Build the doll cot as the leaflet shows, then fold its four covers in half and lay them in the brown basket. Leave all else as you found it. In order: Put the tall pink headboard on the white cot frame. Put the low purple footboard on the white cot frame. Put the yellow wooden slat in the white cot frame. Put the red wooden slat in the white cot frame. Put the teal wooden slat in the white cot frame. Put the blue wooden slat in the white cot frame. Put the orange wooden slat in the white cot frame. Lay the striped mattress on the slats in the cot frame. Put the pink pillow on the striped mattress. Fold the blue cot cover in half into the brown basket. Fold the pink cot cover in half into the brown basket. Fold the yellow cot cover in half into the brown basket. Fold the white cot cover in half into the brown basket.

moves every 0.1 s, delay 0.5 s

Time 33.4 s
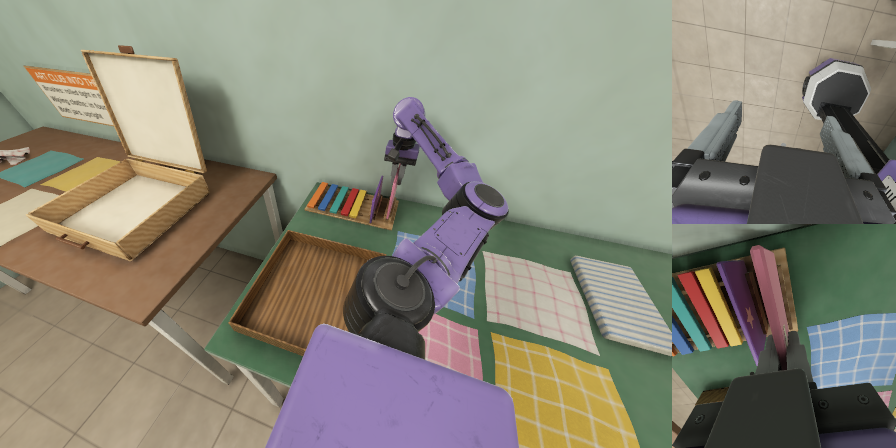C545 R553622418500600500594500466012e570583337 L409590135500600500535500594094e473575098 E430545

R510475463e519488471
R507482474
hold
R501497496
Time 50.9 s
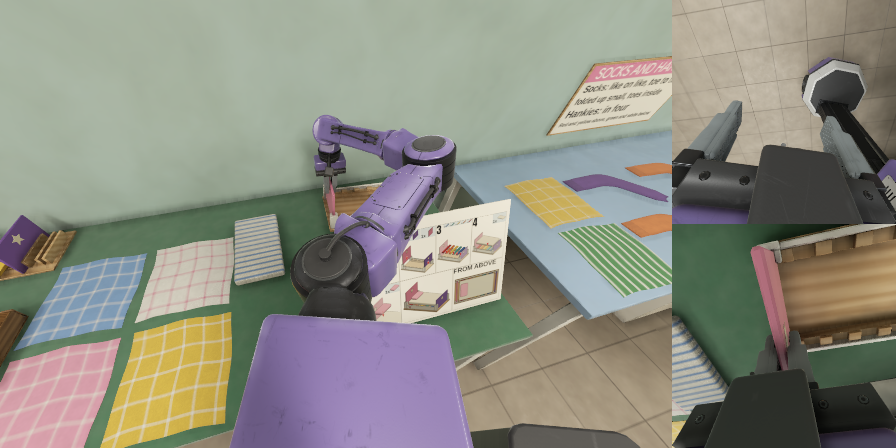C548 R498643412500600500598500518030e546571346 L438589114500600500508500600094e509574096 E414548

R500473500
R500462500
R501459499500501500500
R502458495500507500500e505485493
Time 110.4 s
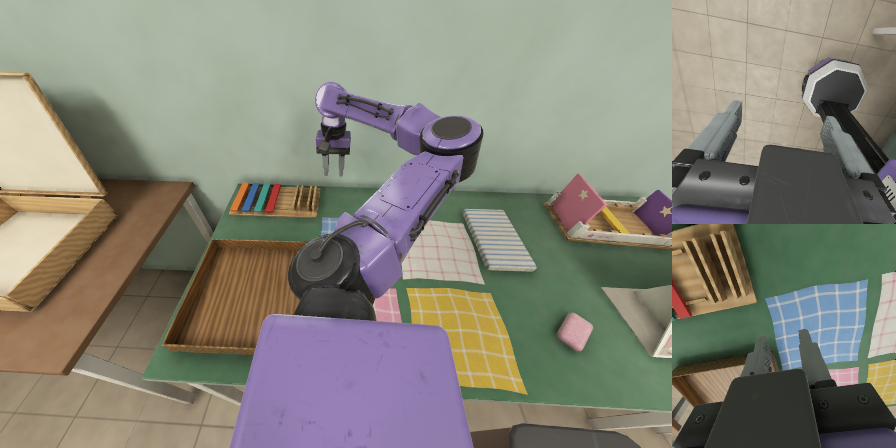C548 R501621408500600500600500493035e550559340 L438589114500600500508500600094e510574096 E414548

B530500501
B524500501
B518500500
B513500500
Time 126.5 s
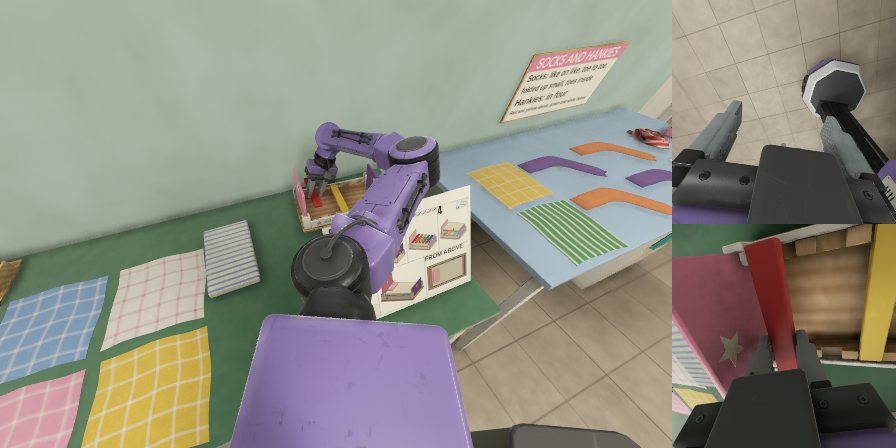C548 R483650413471595490591531529029e541573350 L438589114500600500508500600094e509574096 E414548

hold
hold
R501499500
hold
hold
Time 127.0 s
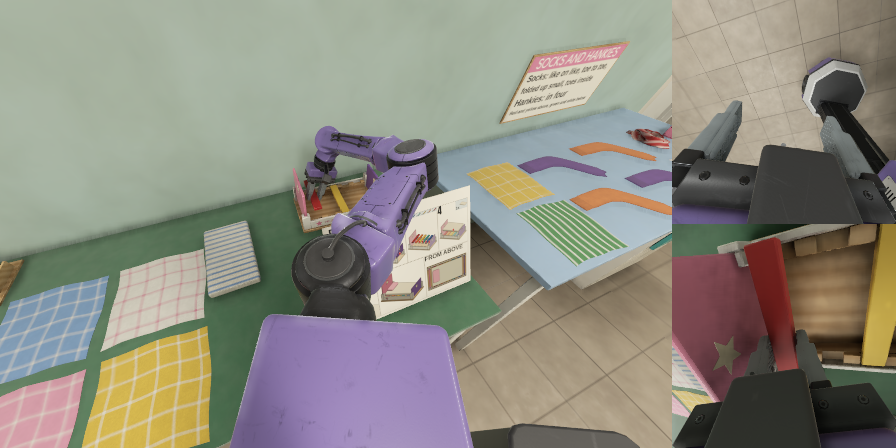C548 R482652413471595491591531529029e541575350 L438589114500600500508500600094e509574096 E414548

R501500500
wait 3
R499504500
R498508499500499500500
R497511499
R497513499
R498514500
R499513500
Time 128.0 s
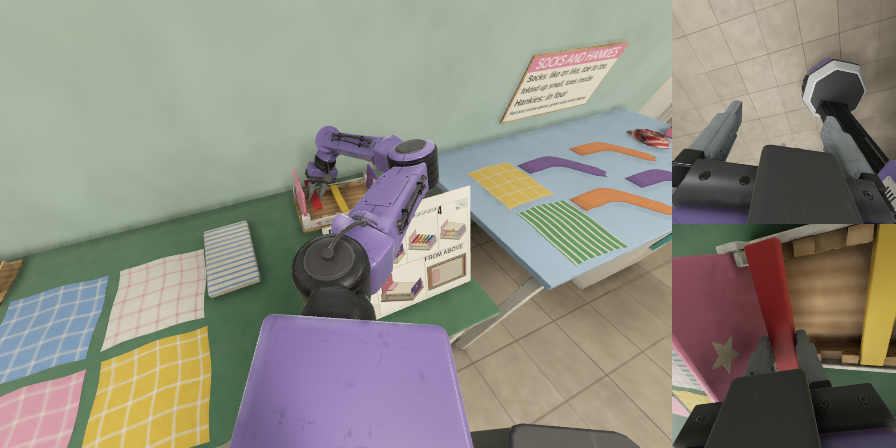C548 R483652413471595491591531529029e541575350 L438589114500600500508500600094e509574096 E414548

R500509500
hold
hold
hold
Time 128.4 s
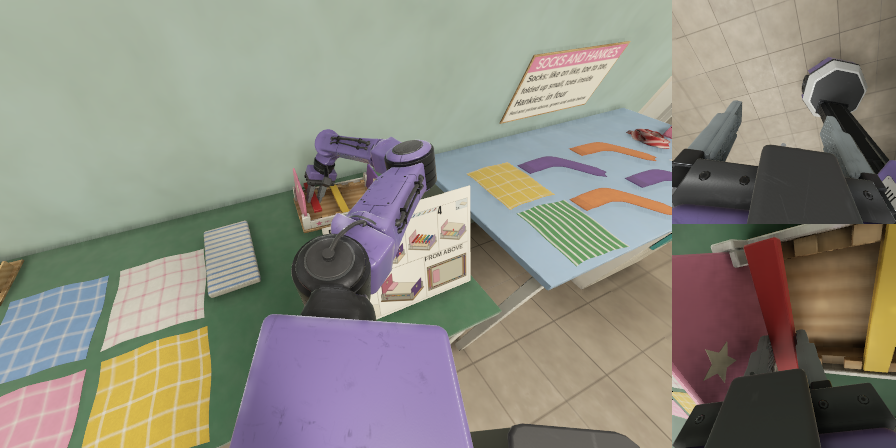C548 R482655413471595490590531530029e540576351 L438589114500600500508500600094e509574096 E414548

R500502500500501500500
R501505500
R501508500
R500509500
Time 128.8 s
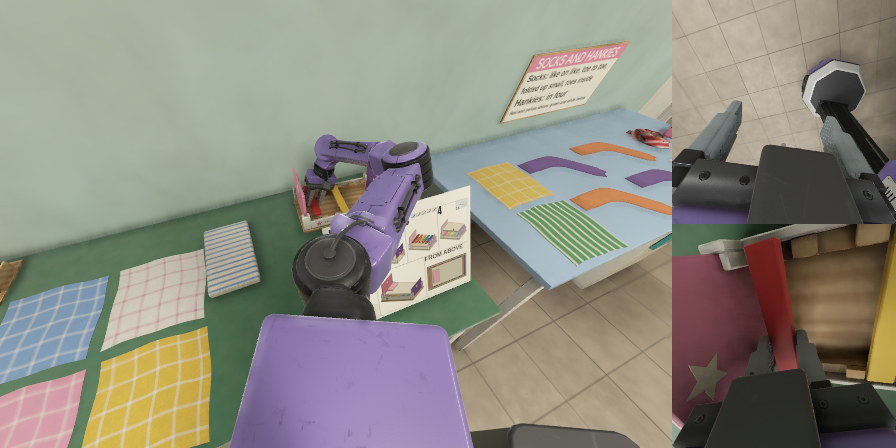C548 R482659413471595490590531530029e539577351 L438589114500600500508500600094e509574095 E414548

R500509500
R500508500
R500509499
R500509500
R500507500499501500500
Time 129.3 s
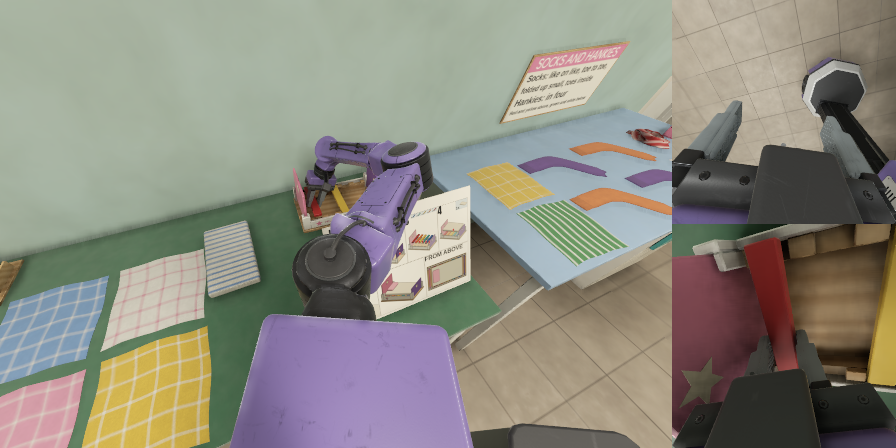C548 R482660413471595491591531529029e538577352 L438589114500600500508500600094e509574096 E414548

R500507500
hold
hold
hold
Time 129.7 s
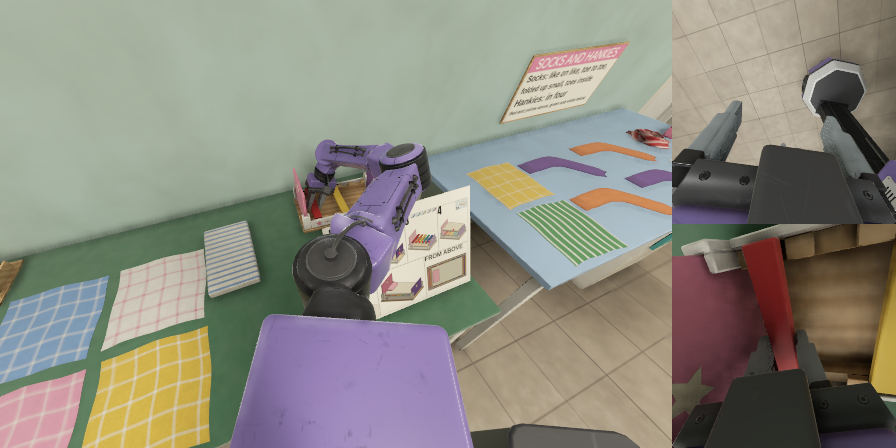C548 R482663413470595491590531529029e538578352 L438589114500600500508500600094e509574096 E414548

R500504500
R500501500
R501500499
hold
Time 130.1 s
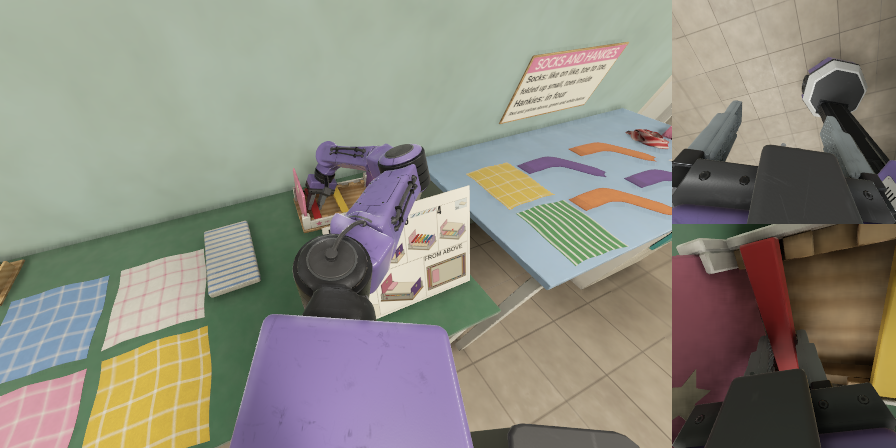C548 R482664414470595491590532529029e537578353 L438590114500600500508500600094e509574096 E414548

R501501498
R500502498
R500504499
R500504500
hold
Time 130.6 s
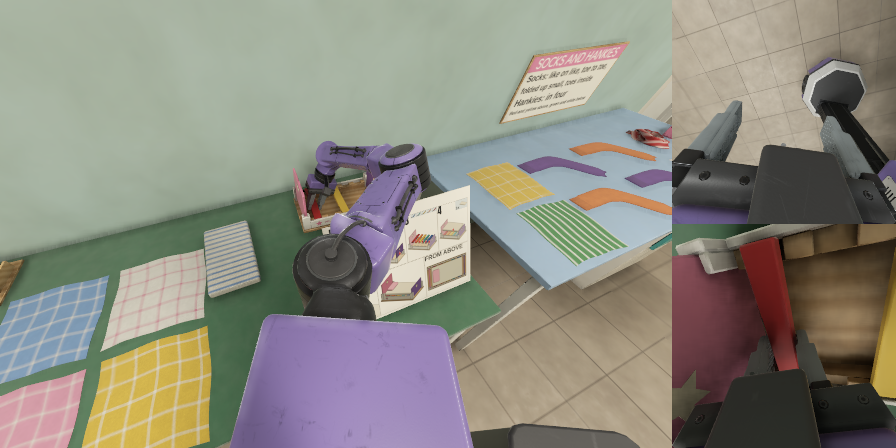C548 R482664413470595491590531529029e538578352 L438589114500600500508500600094e509574096 E414548

R500503500
hold
hold
R500504500
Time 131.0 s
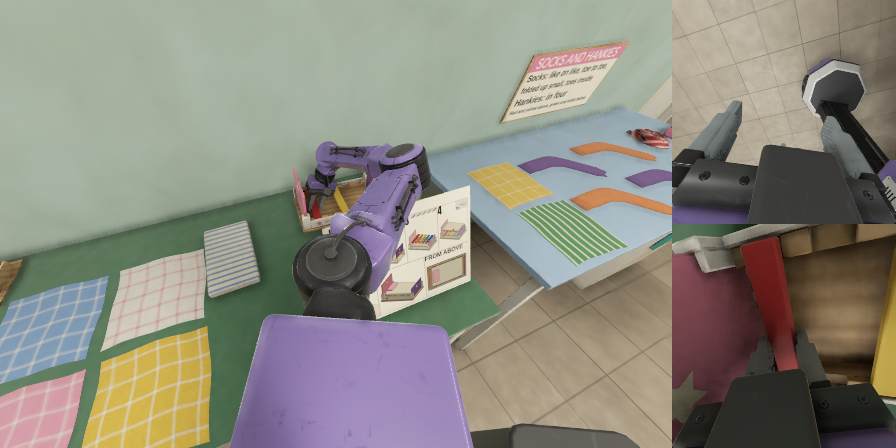C548 R482664413470595490591531528029e538578352 L438589114500600500508500600094e509574096 E414548

R500506500
hold
R500507500
hold
R500507500
hold
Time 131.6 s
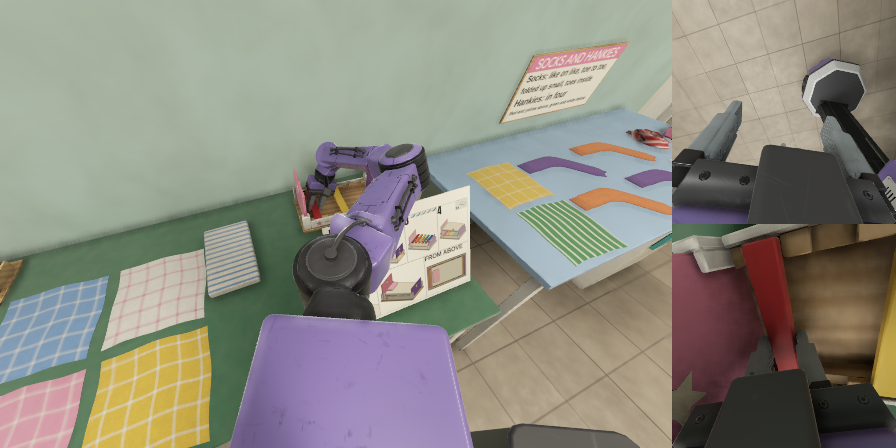C548 R482664413470595491591531528029e537578352 L438589114500600500508500600094e509574096 E414548

hold
R500504500
R500502500
R500501500
R500501500500499499500
